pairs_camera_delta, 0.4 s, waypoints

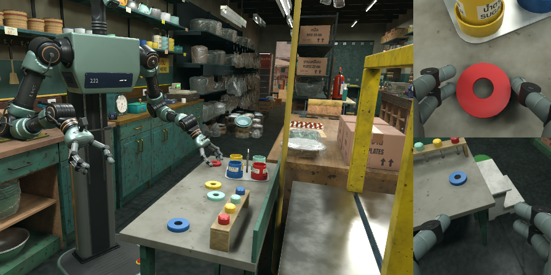R -336 81 917, 65 69 -33, -58 17 -80, 74, tips 0 -46 146, 12 45 146, -12 45 147. L 42 115 1461, 58 81 -13, -55 26 -79, 64, tips 0 43 146, 12 -38 147, -12 -39 147. Base. Camera 461, 3 -97 -23

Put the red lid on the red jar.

R: position x=+1 y=+0 z=+0 rotation rx=+0.0 ry=-0.5 rz=-0.1 grip=+1 thumb thumb_x=+0 thumb_y=-1 thumb_z=+0 index index_x=+0 index_y=+0 index_z=+0 middle middle_x=+0 middle_y=+0 middle_z=+0 | L: position x=+2 y=-17 z=-3 rotation rx=+0.1 ry=-0.7 rz=+0.3 grip=-30 thumb thumb_x=+0 thumb_y=-19 thumb_z=-3 index index_x=+0 index_y=+19 index_z=-3 middle middle_x=+0 middle_y=+21 middle_z=-4 | base forward=+0 left=+0 turn_left=+0.0
